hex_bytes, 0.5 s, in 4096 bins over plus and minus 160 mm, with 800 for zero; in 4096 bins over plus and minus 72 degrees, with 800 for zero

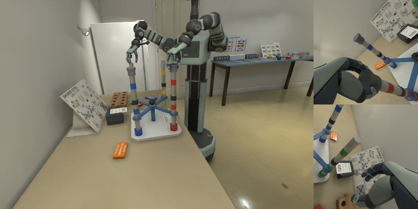R -179 142 1135, 1 100 1, -68 1 -73, 42, tips 13 12 104, 20 66 105, 5 67 105, -8 34 55. L 77 132 774, -2 100 -1, 92 2 38, 28, tips 13 -19 104, 21 -59 105, 5 -61 105, -8 -37 47. Base. Camera 521, -2 40 92, 100 5 0

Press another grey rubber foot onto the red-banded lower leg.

8018018008008008007A98008008008008008008008008008008008007FD7F47A57FE8027FCD507F08C986C8127A1820803790830800800800800800800
